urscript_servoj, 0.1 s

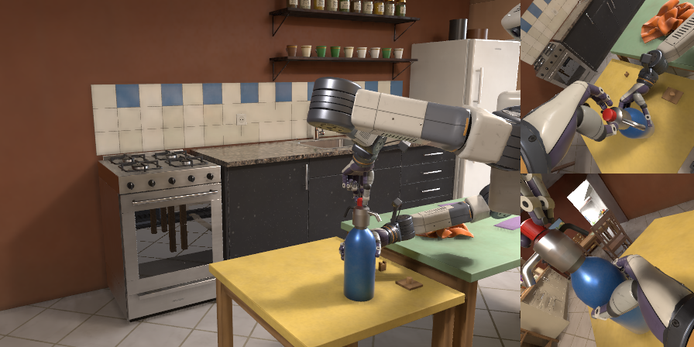R joints 26 30 -57 84 134 -29 -18, 478 36 139, -33 92 -21, 94 34 0, 86, tips 15 -1 125, 21 103 125, 4 98 126, -13 98 122, -28 95 107. L joints 106 37 -113 120 67 -44 49, 477 37 298, -2 1 -100, -70 72 2, 34, tips 15 -22 124, 24 -71 126, 7 -72 126, -10 -40 66, -22 -39 60. Torso joints 762. Base. Camera -151 1212 641, 64 -74 -20, -76 -65 -1
servoj([0.4532, 0.5307, -1.0006, 1.4580, 2.3302, -0.5010, -0.3097]) # right
rq_move(26) # right
set_thumb([0.015, -0.001, 0.125]) # right
set_index([0.021, 0.103, 0.125]) # right
set_middle([0.004, 0.098, 0.126]) # right
set_ring([-0.013, 0.098, 0.122]) # right
set_little([-0.028, 0.095, 0.107]) # right
servoj([1.8475, 0.6503, -1.9784, 2.0936, 1.1709, -0.7730, 0.8509]) # left
rq_move(163) # left
set_thumb([0.015, -0.022, 0.124]) # left
set_index([0.024, -0.071, 0.126]) # left
set_middle([0.007, -0.072, 0.126]) # left
set_ring([-0.010, -0.040, 0.066]) # left
set_little([-0.022, -0.039, 0.060]) # left
set_torso([0.762])
set_base([0.000, 0.000, 0.0000])

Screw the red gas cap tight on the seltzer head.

servoj([0.4563, 0.5328, -1.0050, 1.4580, 2.3294, -0.4995, -0.3027]) # right
rq_move(66) # right
set_thumb([0.017, 0.029, 0.125]) # right
set_index([0.020, 0.095, 0.127]) # right
set_middle([0.004, 0.085, 0.125]) # right
set_ring([-0.013, 0.092, 0.123]) # right
set_little([-0.028, 0.096, 0.106]) # right
servoj([1.8066, 0.5690, -1.9160, 2.1487, 0.9705, -1.1022, 1.4027]) # left
rq_move(164) # left
set_little([-0.021, -0.039, 0.059]) # left
